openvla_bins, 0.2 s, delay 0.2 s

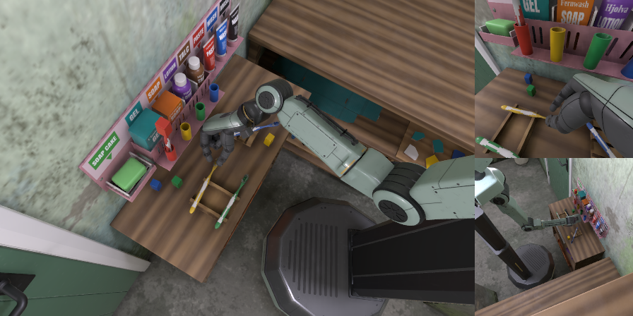R -62 1 906, -14 79 60, -86 -39 32, 3, tips 19 41 149, 22 72 151, 8 53 89, -13 48 79. Camera 1654, 7 -36 -93

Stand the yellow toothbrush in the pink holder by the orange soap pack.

128 128 128 128 128 128 5 128 128 128 128 128 128 128 128 128 128 128 128
